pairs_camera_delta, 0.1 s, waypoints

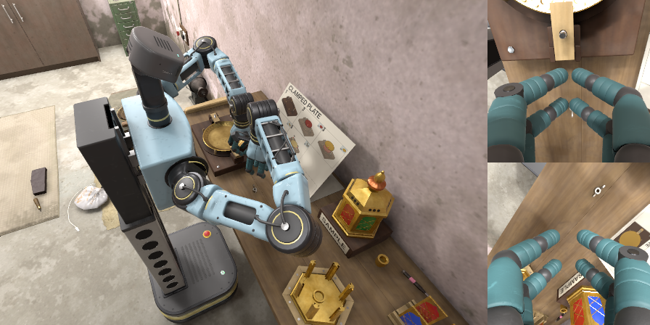R 50 21 860, 1 65 76, 41 -70 59, 17, tips 19 -17 131, 19 16 131, -19 15 131, -19 -16 131. L -8 -51 1088, -2 66 75, 93 -26 25, 3, tips 19 10 129, 19 -8 128, -19 -8 128, -19 9 128. Base. Camera 896, 0 -67 -74

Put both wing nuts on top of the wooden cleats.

R: position x=+20 y=+59 z=-54 rotation rx=-1.1 ry=-7.5 rz=-8.1 grip=+1 index index_x=+0 index_y=+0 index_z=+0 middle middle_x=+0 middle_y=+0 middle_z=+0 ring ring_x=+0 ring_y=+0 ring_z=+0 | L: position x=+30 y=+65 z=-32 rotation rx=-0.8 ry=-1.6 rz=-2.6 grip=+13 thumb thumb_x=+0 thumb_y=+5 thumb_z=+1 index index_x=+0 index_y=-8 index_z=+2 middle middle_x=+0 middle_y=-8 middle_z=+3 ring ring_x=+0 ring_y=+8 ring_z=+2
